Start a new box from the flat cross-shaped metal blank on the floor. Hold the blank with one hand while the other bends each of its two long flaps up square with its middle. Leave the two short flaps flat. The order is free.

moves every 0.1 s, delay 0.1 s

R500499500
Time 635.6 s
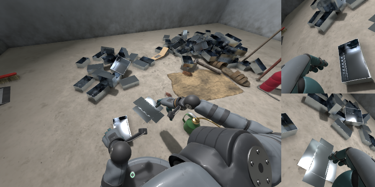C547 R537633338500600500440500580096t515488623i521606624m504606625r487607622l472604602e598575272 L474634295500600500560500420096t515512623i521394624m504394625r487393622l472396602e469615218 E463547

E510505
E535517
E566531
E587541
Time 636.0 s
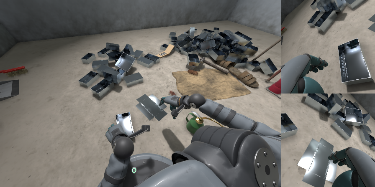C548 R539633334500600500444500583096t515488623i521606624m504606625r487607622l472604602e597575266 L474634295500600499556500417096t515512623i521394624m504394625r487393622l472396602e465615219 E466549

E590542
E571533
hold
hold
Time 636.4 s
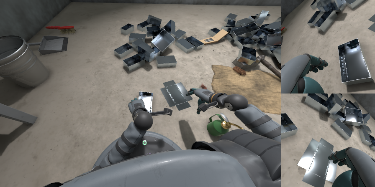C558 R575630316500600500477500597096t515488623i521606624m504606625r487607622l472604602e605573231 L500632302500600500523500403096t515512623i521394624m504394625r487393622l472396602e464613234 E488559

hold
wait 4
Rm500499500
Ri498500500m500488501r500494501l500499500
Ri496500500m500457488r500467498l502482507
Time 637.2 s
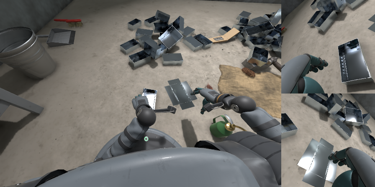C561 R581634310500600500482500598096t515488623i521606624m504606625r487607622l472604602e606576224 L505635301500600500518500402096t515512623i521394624m504394625r487393622l472396602e466616234 E490560

Ri495500500m502442464r502439474l505451500
Rm502457455r502446453l507438474
Ri498500500m502482466r504471452l505458454
Rr502493474l503487461
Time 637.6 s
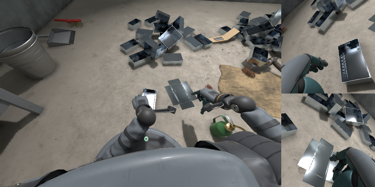C561 R581634310500600500482500598073t515488623i516605624m505548592r489546596l475553601e606576224 L505635301500600500518500402096t515512623i521394624m504394625r487393622l472396602e466616234 E490560

Rm500498493r500499492l501500483
Rm500499496r500500495l501500494
Rm500500497 Le496500504
Rr500501497 Le489500512
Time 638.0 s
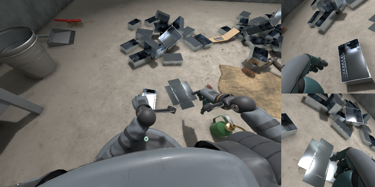C561 R581634310500600500482500598072t515488623i515605624m506543575r490540569l479539562e606576224 L505635301500600500518500402096t515512623i521394624m504394625r487393622l472396602e466616234 E490560

Rl500500499 Le484499518
Le483498521
R500500501t500501500i500499500 L500499500500501500500t500497501i500503501m500503500r500503500l500502501e483496521
R502502504500500499500t500506502i500495502m500500499r500500499l500500499e500503504 L499500503501506500500t500492501i500508501m500509500r500509500l500506503e482496518
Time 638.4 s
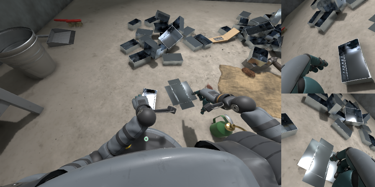C561 R581634310500600500482500598072t515488623i515606624m506544574r490540566l479539560e606576224 L505635301500600500518500402096t515512623i521394624m504394625r487393622l472396602e460616241 E490560

R506503509501499498500t500502500i500499500m501500500e499507507 L499501506501511501500t500488501i500511501m500512500r500512500l500508504
R508504513501499498500t500499500e498510510 L499501507501514501500t500489500i500512500m500512500r500512500
R508505514501499498500m500500501 L500501508502516501500t500489500i500511500m500512500r500512500l500505502
R508505514501499498500l500500501 L499502509503517502500t500488500i500511500m500512500r500512500l500507503
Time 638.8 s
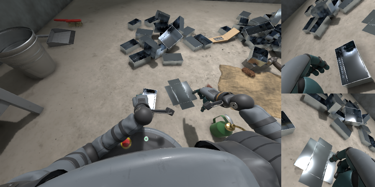C561 R583635314502600500481500598068t515491624i515603624m507544574r490540566l479539559e606579227 L505636303498600501504501400079t515500624i521407626m504406625r488406622l472403606e453614247 E490560

R509505515501499497500 L499502509502517502500t500487500i500511500m500512500r500512500l500512503
R509505515 L499502510502517501500t500488500i500511500m500512500r500512500l500515502
R509505515501499498500 L499502509502517501500t500489500i500511500m500511500r500511500l500513500
R508505514501499497500 L499501509502517502500t500492500i500505500m500505500r500505500l500509499
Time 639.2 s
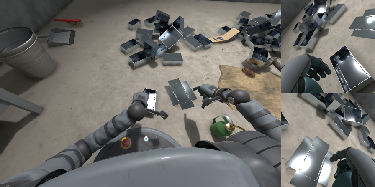C561 R587638321505600501480500598070t515489623i515604624m506544575r490540566l479539560e607579234 L504637307496600505477504403049t515485624i521421626m504421625r488421622l472417610e445612250 E490560

R508505514501499497500 L499501509502517502500t500498500i500504500m500504500r500503500l500504500
R509504515501499498500 L499502509502517501500t500502500i500501500m500501500l500502500
R509505514501499498500 L499502509502517501500t500495499i500505499m500503499l500501500
R509505514501499497500 L499502509503517502500t500498500i500501500m500501500
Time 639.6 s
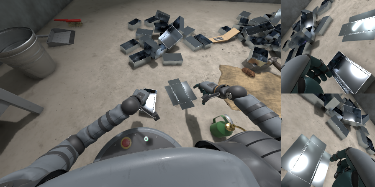C561 R591640327509600502478500598070t515489623i515604624m506544575r490540566l479539560e608578240 L504638311495599509452506412037t515480625i521428626m504428625r488427622l472425609e439609253 E490560

R509505515 L499502509503517502500t500494499i500503499m500502499
R508504515501500498500 L499502509502517501500t500501500i500499500m500499500
R508504514501499497500 L500502509502517501500
R509505514501499497500 L499502509502517502500m500499501
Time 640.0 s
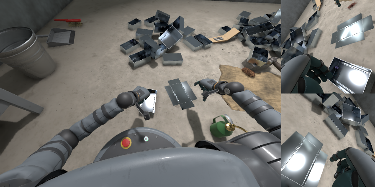C561 R595643333512599503477500597070t515489623i515604624m506544575r490540566l479539560e608578247 L504638315495599513433507426030t515476624i521430625m504430625r488428622l472426609e433605258 E490560

R509505515501499498500 L499502509502517502500
R508505515501499498500 L499501509502517502500
R508505514501499497500 L499501509502517501500
R508505514 L499502509502518501500
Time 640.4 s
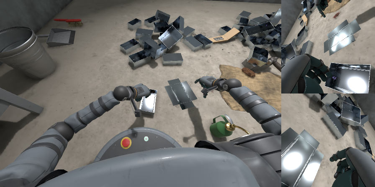C561 R599645340515599504475500597070t515489623i515604624m506544575r490540566l479539560e606580253 L503640320496598517416506446033t515478624i521429625m504429625r488428622l472426609e430600263 E490560

R509505514501499498500 L498502509502518502500
R509505514501499497500 L498502509502517502500
R508505515501499497500 L499501509502517501500
R508505515501499498500 L499501509502517502500
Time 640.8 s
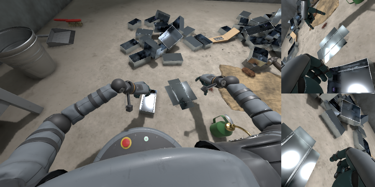C561 R603648347519598505474500597070t515489623i515604624m506544575r490540566l479539560e603583258 L503641324499598521404504474033t515478624i521429625m504429626r488428622l472426609e429594269 E490560

R509504514501499498500 L499501509502517502500
R509504514501499497500 L499502509502517502500
R509505514 L499502509502517501500
R508504513501500498500 L499501508502515501500
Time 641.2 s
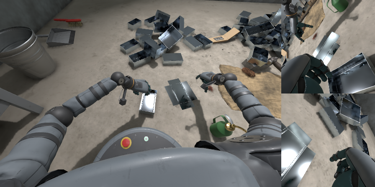C561 R607651354522597507472500596070t515489623i515604624m506544575r490540566l479539560e599586265 L502641329502597523400502500033t515478624i521429625m504429626r488428622l472426609e431590274 E490560

R506503510501500498500 L499500506502512501500
hold
L500500500501502500500
hold
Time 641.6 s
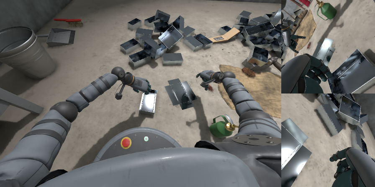C561 R610653358524597507472500596070t515489623i515604624m506544575r490540566l479539560e596587270 L502642331505597525401500517033t515478624i521429625m504429626r488428622l472426609e435588277 E490560

R500499500
hold
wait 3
R499498499
hold
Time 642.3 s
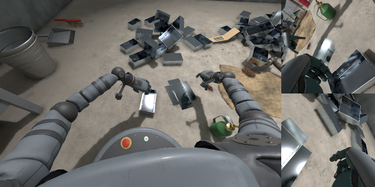C561 R610653359524597507472500596070t515489623i515604624m506544575r490540566l479539560e596587270 L502642331505597525402500518033t515478624i521429625m504429626r488428622l472426609e435589277 E490560

R500498499
hold
hold
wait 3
R500503500e499504501 L500504500e501504501
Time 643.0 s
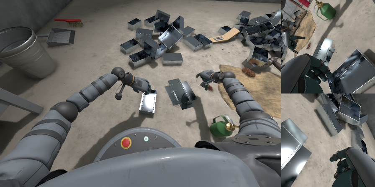C561 R610652358524597507472500596070t515489623i515604624m506544575r490540566l479539560e596587270 L502642331505597525402500518033t515478624i521429625m504429626r488428622l472426609e435589277 E490560

R500511500e499512501 L500511500e501512501
R500518500e499519501 L500519500e501519500
R499523500e497523502 L500524500e502522500
R499524500e497523502 L500525499e503523499
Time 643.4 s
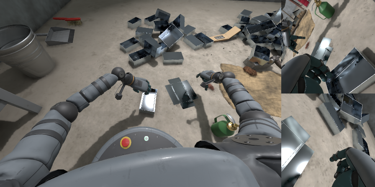C560 R611652357525597507473500596070t515489623i515604624m506544575r490540566l479539560e596586269 L503641331505597525402500519033t515478624i521429625m504429626r488428622l472426609e435587277 E490560

R500521500e498521501 L500521499e502521500
R500519499e499520501 L500519500e501520500
R499516500e500519500 L500517500e500519501
R499511500e502518499 L500512500e499517502
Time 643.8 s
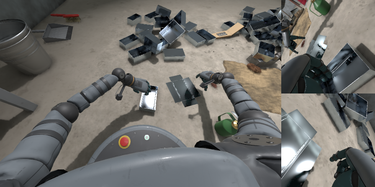C559 R609650360525597507473500596070t515489623i515604624m506544575r490540566l479539560e593584272 L501640334505597525402500519033t515478624i521429625m504429626r488428622l472426609e434585280 E490560

hold
hold
hold
hold
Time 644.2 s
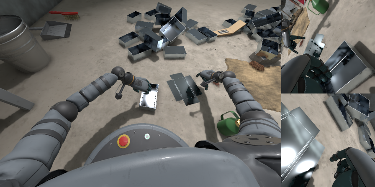C560 R607650361524597507472500596070t515489623i515604624m506544575r490540566l479539560e593586272 L500640334505597525402500518033t515478624i521429625m504429626r488428622l472426609e432587280 E490560

hold
hold
hold
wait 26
R500502499500499499500 L499504500
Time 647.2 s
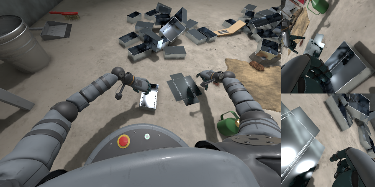C560 R607651361524597507472500596070t515489623i515604624m506544575r490540566l479539560e593586272 L500641334505597525402500518033t515478624i521429625m504429626r488428622l472426609e432587280 E490560

R500505499 L499509500
R499507500500500500500 L499512500
R498508500 L500513501
R498509499 L499513501
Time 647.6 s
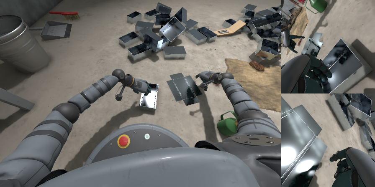C560 R607653361525597507472500596070t515489623i515604624m506544575r490540566l479539560e592587273 L499645334505597525402500518033t515478624i521429625m504429626r488428622l472426609e433588280 E490560

R499508499 L499511500
R500507500 L500510500
R499506500 L500509500
R499505499 L500509500
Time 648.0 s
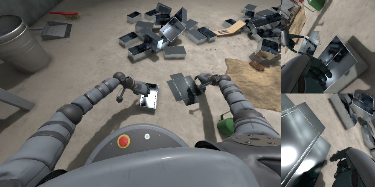C560 R607658361525597507472500596070t515489623i515604624m506544575r490540566l479539560e590588274 L499650335505597525402501518033t515478624i521429625m504429626r488428622l472426609e435590279 E490560

R500504500 L500509500t500498500i500502500m500503499r500503500l500503500
R500503500 L500508500t500496500i500504500m500505499r500505500l500505500
R499502500 L500506500m500505500r500505500l500505500
Lt500497500i500504500m500504500r500505500l500505500
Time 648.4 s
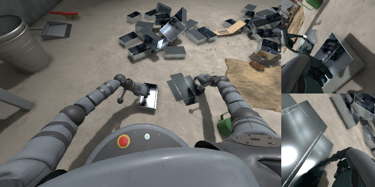C560 R607660361525597507472500596070t515489623i515604624m506544575r490540566l479539560e589589275 L499654335505597525402500518028t515475624i521432625m504432625r488431622l472430609e437591279 E490560

L500500499t500497500i500504500m500504500r500505500l500505500
Lt500497500i500504500m500505500r500505500l500505500
R500499499 Lt500497500i500504500r500505500l500505500
Lt500497500i500504500m500504500r500505500l500505500
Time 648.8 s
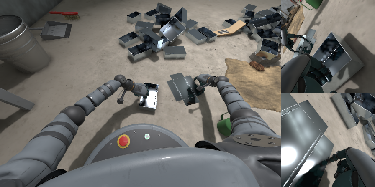C560 R607660361525597507472500596070t515489623i515604624m506544575r490540566l479539560e588589275 L499655335505597525402500518019t515472624i521437625m504438625r488438622l472436609e437592278 E490560

Lt500496500i500504500m500505500r500505500l500505500
R500499500 Li500504500r500505500l500505500
R500500500 Lt499496500i500504500m500505500r500505500l500505500
R500502500 Lt499496500i500504500m500505500r500505500l500505500
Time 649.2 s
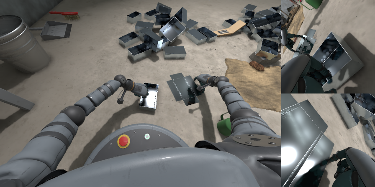C560 R607660361525597507472500596070t515489623i515604624m506544575r490540566l479539560e588589275 L499655335505597525402500518010t516468624i521442625m504443625r488444622l472442609e437592278 E490560

R500503500 Lt500496500i500505500m500505500r500505500l500504500
Rt500501500 Lt500496500i500505500m500504500
Ri500501500 L500500500t500496500i500505500
Rt500502501 Lt501493498i500503499m500502499r500502499l500503500
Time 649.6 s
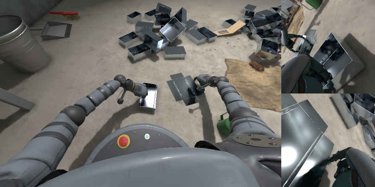C560 R607660361525597508472499596071t515487623i515604624m506544575r490540566l479539560e588590276 L499654335505597525402500518001t515464624i521447626m504448626r487448622l472447609e438592279 E490560

Rt500503501 Lt502482493i499507496m500504497r500503498
Lt503473487i499512493m500507496r501505498
Ri500501499 Lt503473487i499513493m501507496
Rt500503501 Li499516493m501508496r501503499l500502500
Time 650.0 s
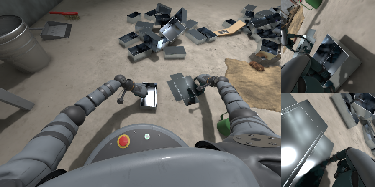C560 R607660361525597508472499596071t515488623i515604624m506544575r490540566l479539560e588590276 L499655335505597525402500518000t516460623i521447625m503449625r488450621l472449609e438592279 E490560

Rt500504501 Lt502475489
Rt501504501 Ll500501500
Rt501504501i500498501
Ri501496501
Rt501505501i501495502
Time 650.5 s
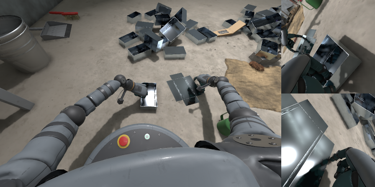C560 R607660361525597508472500596071t515488623i515604624m506544575r490540566l479539560e588590276 L499655335505597525402501518000t516461624i523447625m504449625r488451621l472451609e438592279 E490560

Ri501493502
Ri501492502
R499503498t501505501i500491502
Ri500491503
Ri500490503
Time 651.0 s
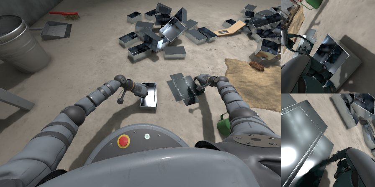C560 R607660361525597508472499596068t515489623i515602624m506544575r490540566l479539560e588590276 L499655335505597525402501518000t516461624i523447625m504449625r488451621l472451609e438592279 E490560

Ri501490502
hold
hold
hold
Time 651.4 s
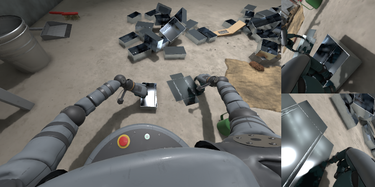C560 R607660362525597508472499596065t515491623i515599626m506544575r490540566l479539560e588590276 L499655335505597525402500518000t516461624i523448625m504449625r488451621l472451609e438592279 E490560

Rt502503501i502493502
Ri502493502
Ri502492502
Lt501474488i496517492
Ri502493501
hold
R500504496i502494501
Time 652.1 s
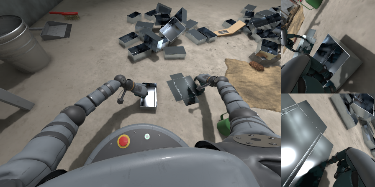C560 R607660362525597509472499596065t515491623i515598626m506544575r490540566l479539560e588590276 L499655335505597525402500518000t516461624i524448625m504449625r488451621l472451609e438592279 E490560

hold
Rt502502500
Ri501493501
hold
Rt502503501i501492502
hold
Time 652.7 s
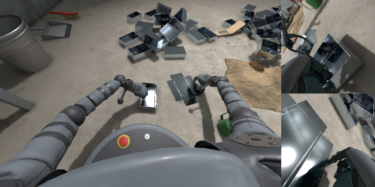C560 R607660361525597509472499596064t515491623i515598625m506544575r490540566l479539560e588590276 L499655335505597525402500518000t516461624i524448625m504449625r488450621l472451609e438592279 E490560

hold
Rt502502500
Li495517491
Ri501494501 L500499500
R500504497 L500495500
R499503497 L500490499
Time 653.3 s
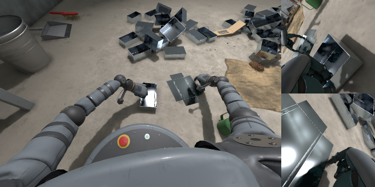C560 R607660361525597509472499596064t515492623i515597626m506544575r490540566l479539560e588590276 L499654335505597525402500518000t516461624i523448625m504449625r488450621l472451609e438592279 E490560

R498503496 L498487499
R495503495i502495501 L495486499500499500500
R488503494 L483489498500496500500
R481503493498499501500 L471494497500494500500
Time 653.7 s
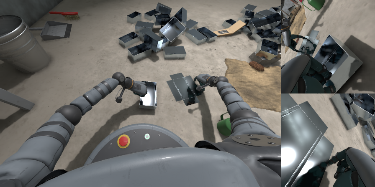C560 R606660361525596508472499596062t516493623i515596626m506544575r490540566l479539560e588590275 L498650334505597525402500518000t516461624i523448625m504449625r488450622l472451609e435590279 E490560

R478503492498499502500i502497501 L462498496500493500500
R477503492498499502500t500498501 L459499495500492499500
R476503493498499502500t499497500 L457499495500491499500
R475503493498499502500i503499500 L457500495499491500500e472494482
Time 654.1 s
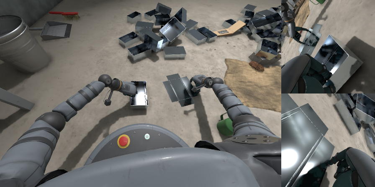C560 R597660359523597508471499596063t516491624i515594627m506544575r490540566l479539560e590591271 L480648332502597526400501505000t516461624i523448625m504449625r488450622l472451609e422590272 E490560

R474503492498499502500t500498499i503500500 L457500496500492500500
R473503491498498502500t500498500 L458500495500492500500
R472503491498498502500i503500500 L458500495500491500500
R472503491498499502500 L457499496500491500500
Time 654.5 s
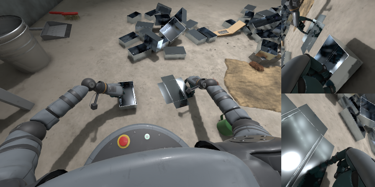C560 R586660356520598508470499595066t515489623i515595626m506544575r490540566l479539560e590593267 L461648330499597526400501492000t516461624i523448625m504449625r488450622l472451609e410588263 E490560

R470503491497499502500 L457500496500491500500t500474487m501508496r501504498
R469503491 L457500495500492500500
R469503491498498502500i502498501 L457500495500492501500
R469503491498498502500i502497501 L457500496500491501500
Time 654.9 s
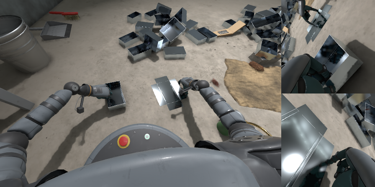C560 R574660353517598507469499595066t515489623i516596626m506544575r490540566l479539560e588596265 L442648328495597525402501479000t516461624i523448625m505449625r488450622l472451609e402585255 E490560

R469503490498498502500 L457499496500491500500
R468503490i501496501 L457499495500491500500
R468503491498499502500 L457500496500491500500e491491490
R468503491498498502500 L458500496500492500500
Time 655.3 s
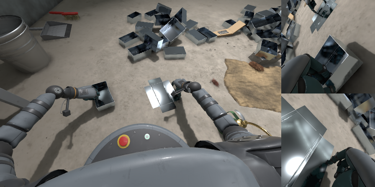C560 R561660350515599506467499595065t515489623i516595626m506544575r490540566l479539560e584600263 L422648326491597524406500465000t516461623i523448625m505449625r488450622l472451609e398582248 E490560

R468504490498498502500 L457499496500492501500
R468503490498499502500i502499500 L458500495500492501500
R469503490497499502500 L464501496500492500500
R470503491497498502500 L471502496500494500500
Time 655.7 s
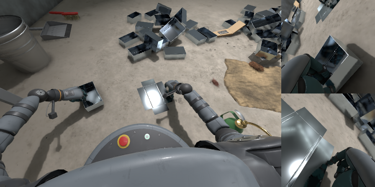C560 R547660347512599506466499594065t515489623i515594626m506544575r490540566l479539560e579604262 L404648324488597523411500454000t516461623i523448625m505449625r488450622l472451609e395579244 E490560

R470503491498498502500 L482505498500496501500
R471503491 L493507500
R471503491498499502500 L499509500
R472503492498498502500 L501509500
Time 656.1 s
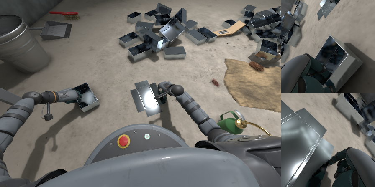C560 R535660344509599505465499594065t515489623i515595626m506544575r490540566l479539560e574607262 L397651323487597522414500449000t516461623i523448625m505449625r488450622l472451609e395580244 E490560

R474503492498498502500 L501508500
R475503492498499502500i503498501 L500506500
R477503493498499502500 L500504499
R478503493498498502500i503497501
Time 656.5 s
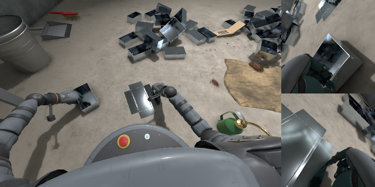C560 R524660341506600504464499593065t515489623i516595626m506544575r490540566l479539560e568610261 L397654323487597522414500449000t516461623i523448625m505449625r488451621l472451609e397582246 E490560

R479503493i502497501
R481503494497499501500
R488503495
Ri502498500 Lt500474488i497518491m500507496r500502499
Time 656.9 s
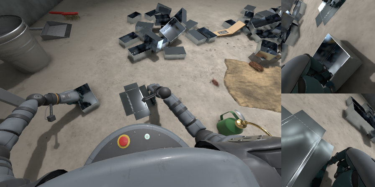C560 R517660339504600502462499593065t515489623i516594627m506544575r490540566l479539560e563611262 L397655323487597522414500449000t516461623i523448625m505449625r488451621l472451609e397582246 E490560

Ri502499500
Ri502499500 Li498517492
Li501514493
hold
